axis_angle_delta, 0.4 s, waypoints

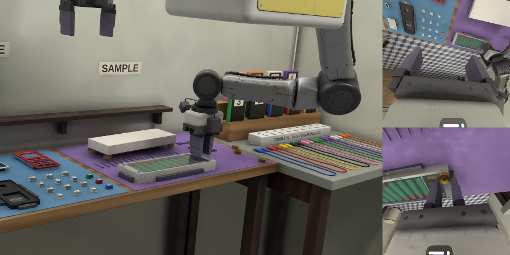R 318 -252 41, 0 0 -100, -8 -100 0, 22. L 419 51 332, 0 0 -100, 0 -100 0, 94. Base. Camera -563 778 405, 65 -73 -22, -73 -68 9

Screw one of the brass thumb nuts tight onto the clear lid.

right position: 4.1 -0.1 0.1; rotation: 0.18 -0.19 -0.97 0.1
left position: 0.1 0.0 0.1; rotation: 0.08 -0.99 0.14 0.1
base: 0.0 0.0 0.0
